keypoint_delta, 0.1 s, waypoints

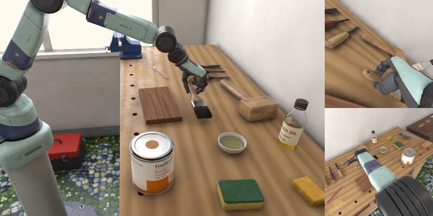R 123 453 861, 0 100 -1, 99 1 10, 21, tips 15 28 124, 25 65 125, 7 64 126, -10 42 56, -22 41 51. Camera 510, 0 53 85, 100 -1 0

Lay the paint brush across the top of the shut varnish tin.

R484438465514501501486501498t504535485i497482494m498482492r500500500l501499501
